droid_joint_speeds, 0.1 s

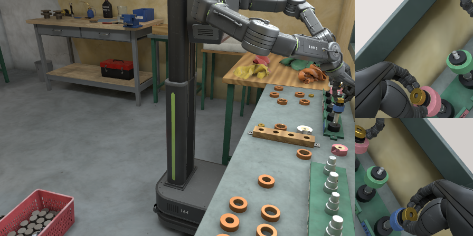R joints 75 41 -93 88 56 -47 39, 606 -155 143, -1 -1 -100, 94 35 -2, 18, tips 12 24 104, 20 55 105, 5 55 105, -9 36 47, -18 35 43. L joints 90 22 -116 85 52 -46 75, 609 46 142, 0 0 -100, -98 20 -1, 31, tips 13 -17 104, 20 -61 105, 6 -61 105, -8 -34 55, -18 -33 50. Torso joints 779. Base. Camera 442 -1352 563, -35 83 -43, 92 39 0

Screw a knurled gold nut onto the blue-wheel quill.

[0.02, -0.52, 0.00, -0.23, -0.34, -1.38, 1.96, 0.96, 0.000, 0.000, 0.000, 0.000, 0.000, 0.000, 0.000, 0.000, 0.000, 0.000, 0.000, 0.000, 0.000, 0.000, 0.000, -0.01, -0.01, 0.00, -0.01, -0.01, 0.01, 0.00, 0.61, 0.000, 0.000, 0.000, 0.000, 0.000, 0.000, 0.000, 0.000, 0.000, 0.000, 0.000, 0.000, 0.000, 0.000, 0.000, 0.005, 0.000, 0.000, 0.00]
